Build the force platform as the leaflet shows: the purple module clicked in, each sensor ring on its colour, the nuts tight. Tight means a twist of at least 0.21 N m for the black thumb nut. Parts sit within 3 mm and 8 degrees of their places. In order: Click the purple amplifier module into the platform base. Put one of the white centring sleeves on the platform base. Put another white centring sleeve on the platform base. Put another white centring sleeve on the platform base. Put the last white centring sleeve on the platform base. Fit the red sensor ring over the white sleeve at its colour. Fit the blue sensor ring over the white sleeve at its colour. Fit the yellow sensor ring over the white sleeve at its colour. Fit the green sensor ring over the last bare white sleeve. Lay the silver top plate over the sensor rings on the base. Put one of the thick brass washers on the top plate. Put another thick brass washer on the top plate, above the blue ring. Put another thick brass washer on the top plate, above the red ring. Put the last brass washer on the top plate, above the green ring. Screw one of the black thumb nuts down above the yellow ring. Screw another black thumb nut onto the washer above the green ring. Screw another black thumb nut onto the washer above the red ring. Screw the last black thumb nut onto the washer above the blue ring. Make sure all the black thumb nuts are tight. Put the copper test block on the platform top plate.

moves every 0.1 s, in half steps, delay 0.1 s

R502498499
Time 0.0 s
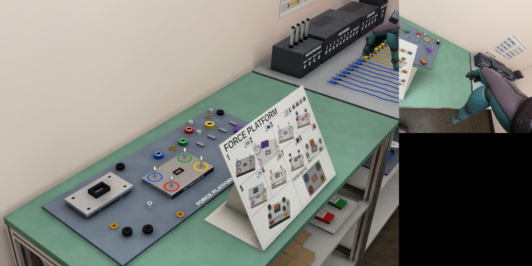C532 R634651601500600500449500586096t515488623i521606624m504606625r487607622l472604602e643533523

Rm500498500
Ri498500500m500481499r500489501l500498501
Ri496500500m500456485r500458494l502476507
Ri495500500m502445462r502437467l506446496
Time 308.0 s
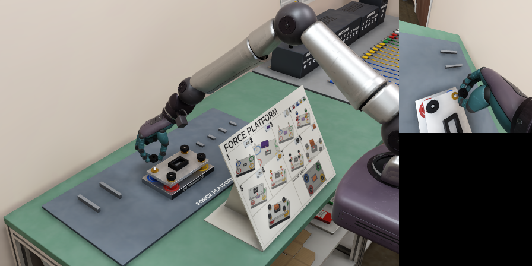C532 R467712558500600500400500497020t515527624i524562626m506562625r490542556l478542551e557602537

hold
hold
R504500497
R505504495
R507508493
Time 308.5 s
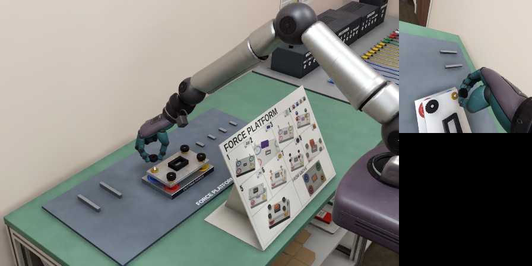C532 R467712559499600500400499496020t514527624i524562626m506563625r490543556l478542551e557602538

R507510493
R505512495
R506512497
R504512499
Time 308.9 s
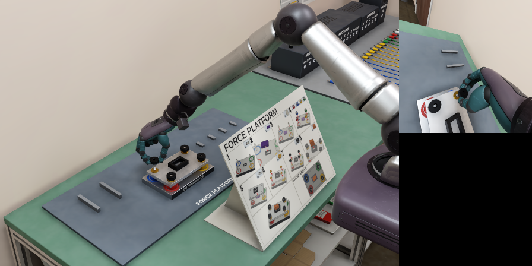C532 R468713558499600500400499496020t514527624i524562626m506563625r490543556l478542551e558603539

R504512499
R502512500
R502512500
R502512500
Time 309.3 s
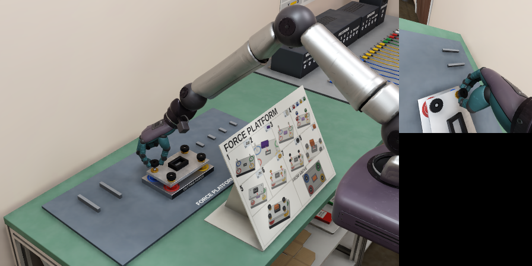C532 R468715557500600500400499497020t514527624i524562626m506563625r490543556l478542551e557604540

R502510500
hold
hold
hold
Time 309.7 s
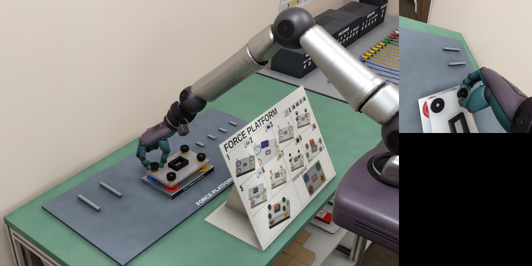C532 R468718557500600500400500496020t514527624i524562626m506563625r490543556l478542551e557606540

R502500500500538500500t502510498i499493498m501497499
R504502499500574498500
R504502499500598498500
R504502499500600500500t503511498i499492498m500496499
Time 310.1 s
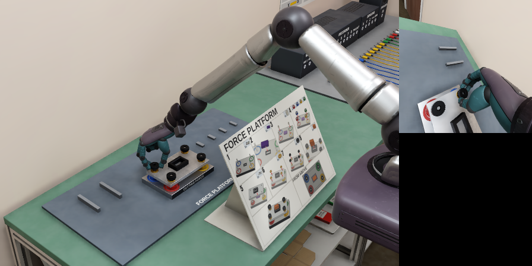C532 R468718557500600499401500511021t514527624i524562626m506563625r490543556l478542551e554603535

R504502499502596500500t504513497i498491497m499494498e399516282
R504500499502594500500t505514496
R504498499502592500500i498490497e417590263
R502498502502596500500
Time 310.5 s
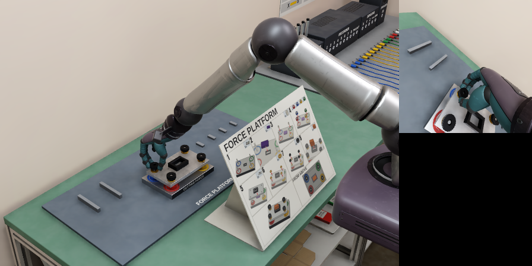C532 R468718557500600498417501555020t514528624i524562626m506563625r490543556l478542551e540603505

R500496500502604500500t503512497
R500496500504614499500
R500496498504622497500
R501496496506612497500
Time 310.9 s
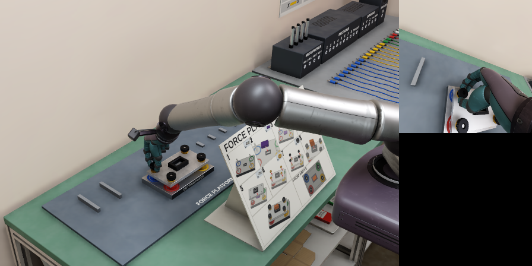C532 R468718558499600497463502593020t515527624i524562626m506562625r490543556l478542551e531624474

R503496495506578497500
Rt504515496i498492497
R504498497502518500500
hold
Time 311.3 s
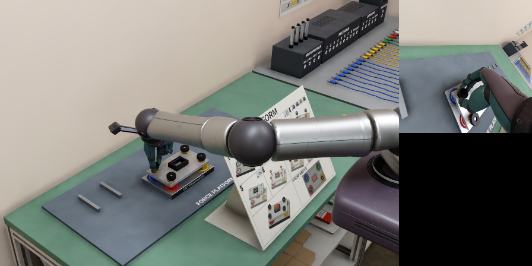C532 R468718558500600500511500599020t514527624i524562626m506562625r490543556l478542551e529640470

hold
hold
hold
R498498512t503508498i499494498m500497498
R495498525t500501500i500499500m500499500
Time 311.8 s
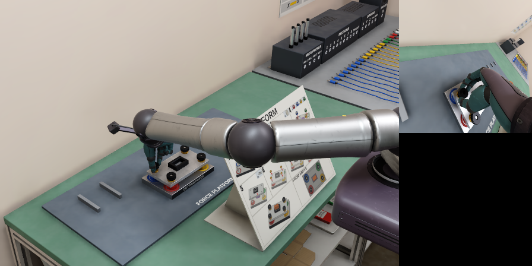C532 R468718558499600500514500599020t514528624i524562625m506563625r490543556l478542551e529641470

R492498531t500498500i500502500m500502500
R494498531t501498500i500506501m500505501
R498500529t502498499i500511500m500510500r500499501l500499501
R499498522t503501499r500500503
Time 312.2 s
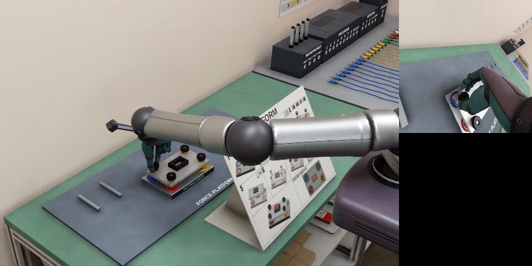C532 R467718560499600500513500599031t512518625i524564625m506564625r490543556l478542551e528642474

R501498520r500498506l501498505
R501498520t503507500m501502500r500499503l501499504
R503498520t502509500r500497504l501498504
R507498519t501510499r500499505l501499503
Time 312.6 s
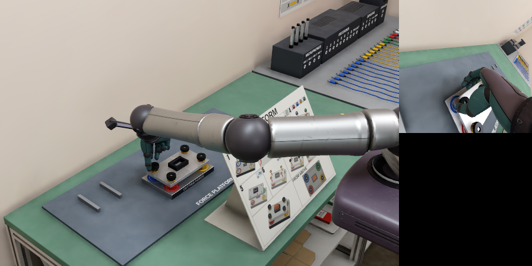C532 R466718563499600500513500599044t516513624i524572625m506572625r490541561l478540555e528642477

R511500519t499510499
R513500518t498509499r500500502l500500502
R514500516t496508499r500500501
R516500514t494506499l500500501
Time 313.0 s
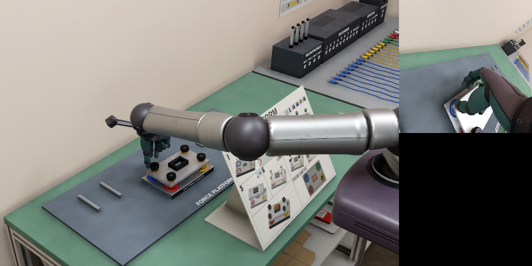C532 R466718565499600500514500599039t520518624i524572625m507572625r490540565l479539558e528642479

R520498511l500500501
R521498509t492502500
R523500507t492499500
R520500501t492496500
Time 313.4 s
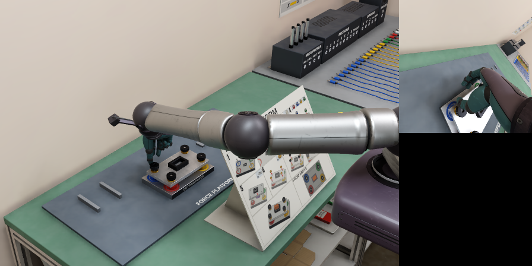C532 R467718568499600500514500599031t519526623i524572625m507572625r490540566l478539559e528642479

R520502499t493494500
R520502495t494492501
R517502494t495490501
R517502490t496489501
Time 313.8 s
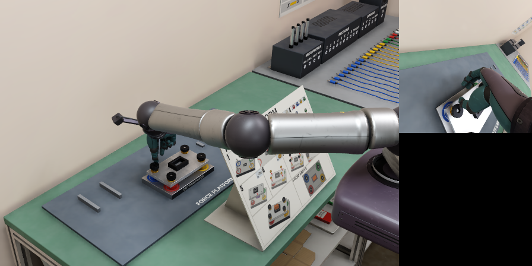C532 R470718568499600500514500599030t514527623i524572625m507572625r490540566l478539559e528641478

R514502488t497488501
R512502486t499487501
R508502483t501486502
R505500481t503487502
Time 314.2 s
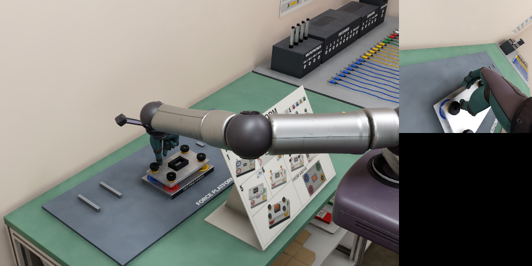C532 R472718567499600500514500599034t510524623i524572625m507572625r490540566l478539559e528640476

R501500482t505488501
R499500482t507491501
R498500484t508494500
R496500484t509497500
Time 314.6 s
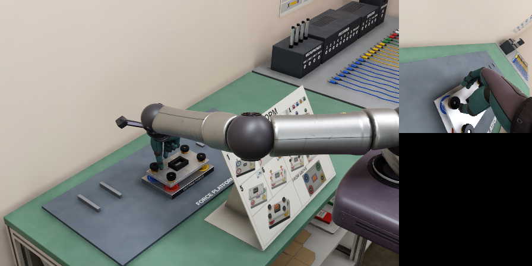C532 R473718565500600500513500599043t508515624i524572625m507572625r490540566l478539559e529639474

R494500487t509500500
R492500489t509503500
R491498491t508505501
R489498495t507507500
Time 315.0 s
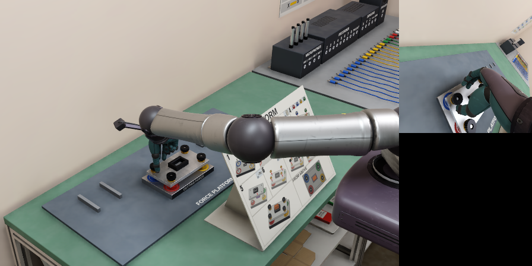C532 R471718562500600500513500599047t514510624i524572625m507572625r490540566l478539559e529640473

R490498497t505508500
R490498501t504509500
R490498503t503510500
R491498505t502510499
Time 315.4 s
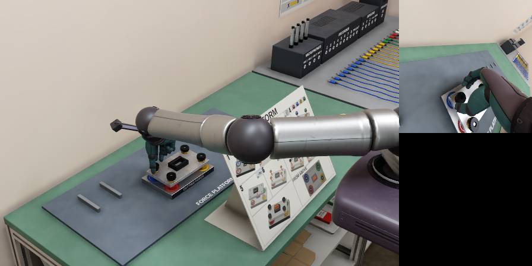C532 R470718561500600500513500599045t517513625i524572625m507572625r490540566l478539559e529640473

R491498509t502510499
R491498511t501510499
R494498515t500510499
R498498516t499510499
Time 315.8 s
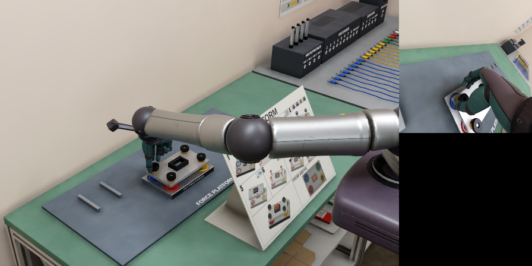C532 R467718561499600500513500599041t519517625i524572625m507572625r490540566l478539559e528641475

R500498518t498509499
R502498518t497508498
R505498520t496507498
R509498519t495506498
